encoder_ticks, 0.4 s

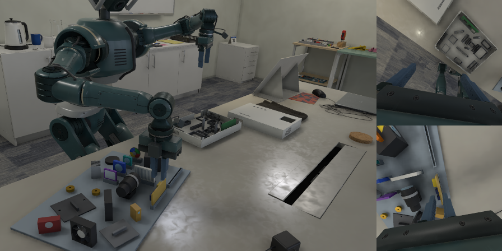R joints 76 69 -79 81 -94 87 -76, 473 -471 100, -1 1 -100, 100 -5 -1, 18. L joints 107 56 -85 111 106 -104 57, 403 242 285, 0 0 -100, 0 -100 0, 110. Torso joints 332. Base. Camera 738 -1168 578, -24 89 -40, 95 29 7
2908,2833,1146,2964,979,3034,1182,18,3263,2685,1083,3310,3255,861,2701,110,332,0,0,2048

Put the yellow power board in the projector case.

2900,2830,1144,2963,977,3024,1184,18,3263,2685,1083,3309,3255,861,2701,110,332,0,0,2048
